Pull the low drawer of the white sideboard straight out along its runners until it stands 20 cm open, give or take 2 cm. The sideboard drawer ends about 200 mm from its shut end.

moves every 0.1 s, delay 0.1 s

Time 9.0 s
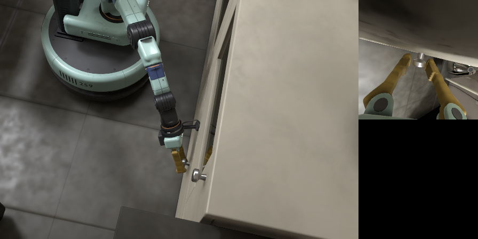C564 R542828363530578445484447417020e505767440

hold
hold
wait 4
R493498502
R485498503
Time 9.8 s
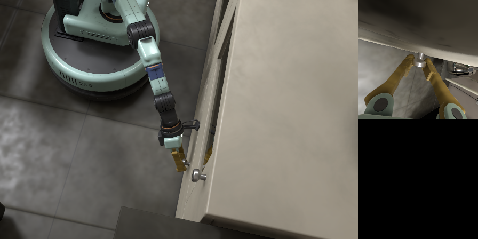C564 R542828363531577445484447417019e505766440

R473498506
R463498509
R453498511
R447498512
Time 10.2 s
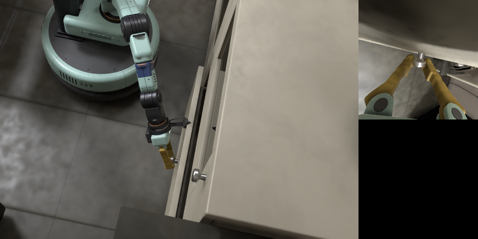C564 R530828365532577444484447417019e500759440

R445498513
R445498513
R449498513
R454498512
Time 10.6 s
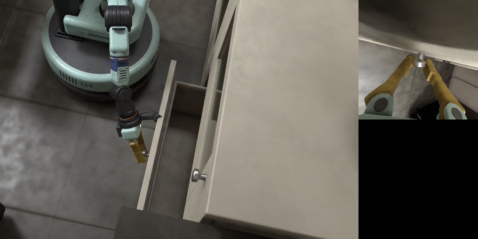C564 R508828369532577445484447417019e488751441

R462498510
R471498508
R480498506500501501500
R487498505
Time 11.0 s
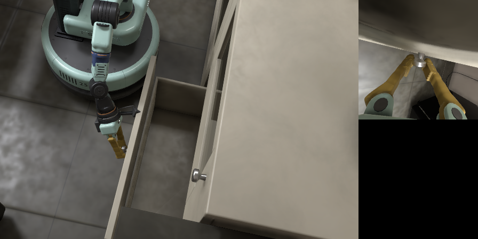C564 R494828372531577445484447417019e480749443

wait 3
R498498503500500500540
R498498503500500500540
R498498503500500500540
R498498503500500500540
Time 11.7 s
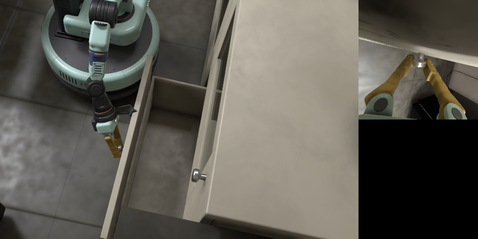C564 R492828372530577444484447417019e479749443

R498498503500500500540
R499498501500500500540
R500501500500500500540
R501501500500500500540
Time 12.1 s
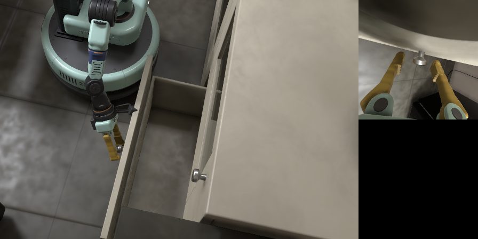C564 R491828373530577444484447417059e478748443

hold
hold
hold
hold
R497496503
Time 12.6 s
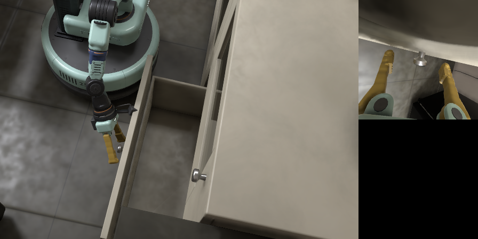C564 R492828373530577444484447417099e478748443

R493489509
R487480515
R481473521
R479472523
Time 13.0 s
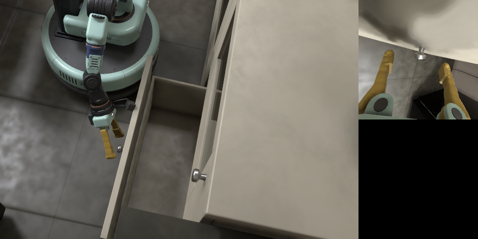C564 R489823376530577444483447417099e477744447

R481475521
R486483515
R494493507
R499499502
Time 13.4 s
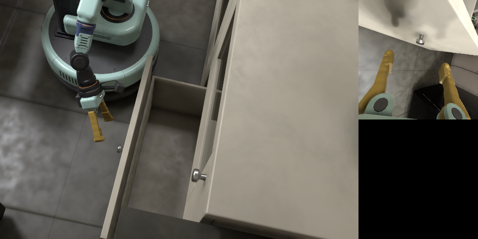C564 R480813384530577444483446417099e474735455

hold
hold
hold
hold
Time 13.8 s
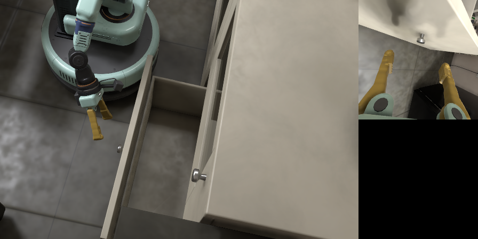C564 R480812385530577444484447417099e474735456

hold
hold
hold
hold
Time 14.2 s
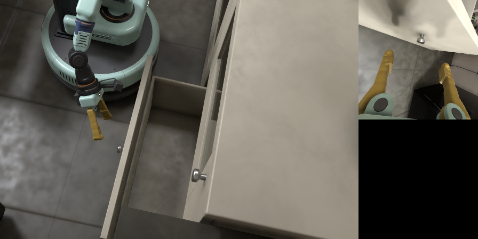C564 R480812385530577444484447417099e474735456

hold
